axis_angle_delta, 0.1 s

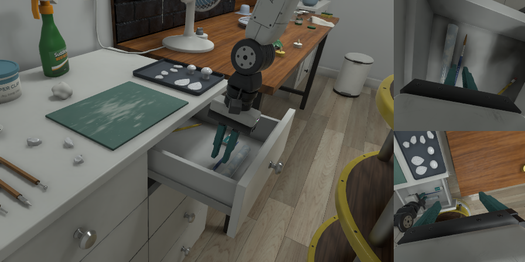R 588 -231 330, 0 0 -100, 0 -100 0, 110. L 565 42 31, 11 9 -99, 99 0 11, 19. Camera 355 607 467, 38 -76 -53, -87 -49 8

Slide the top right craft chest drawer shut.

right position: 0.0 0.0 0.0; rotation: -0.50 -0.86 -0.04 0.1
left position: -0.2 0.0 3.9; rotation: 0.32 0.93 -0.19 0.1
